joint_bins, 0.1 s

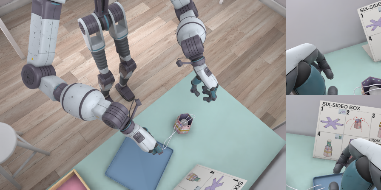R joints 25 35 -19 103 38 -56 36, 708 -222 918, 14 42 -90, 99 -8 11, 10, tips 24 37 134, 26 80 135, 9 54 93. L joints 33 25 -35 115 5 -80 60, 675 80 970, 23 -20 -95, -95 -25 -17, 8, tips 24 -38 133, 26 -79 135, 9 -54 93. Torso joints 562. Base. Camera 880 -490 1932, -34 32 -88, 60 80 6

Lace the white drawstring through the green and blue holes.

127 129 131 137 124 123 134 23 128 128 128 128 128 128 128 128 128 128 128 128 128 128 128 128 17 128 128 128 128 128 128 128 128 128 128 128 128 128
